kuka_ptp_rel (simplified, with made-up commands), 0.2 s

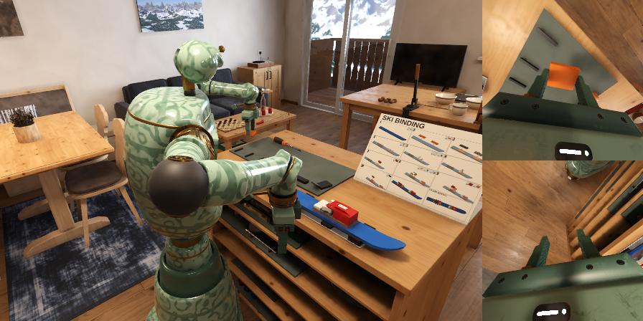R joints 32 108 -32 143 119 -86 79, 282 -371 129, 0 0 -100, 17 98 0, 54. L joints 71 96 -69 113 121 -100 15, 357 499 109, 0 0 -100, 55 83 0, 51. Torso joints 300. Base. Camera 113 -943 653, 12 89 -44, 99 -15 -4

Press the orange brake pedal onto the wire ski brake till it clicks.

R: PTP_REL {A1 -0.08, A2 -0.08, A3 0.14, A4 0.07, A5 0.00, A6 -0.11, A7 0.19}
L: PTP_REL {A1 -0.55, A2 -3.72, A3 2.01, A4 5.61, A5 -0.14, A6 -2.92, A7 8.07}
L: GRIP(41.5)
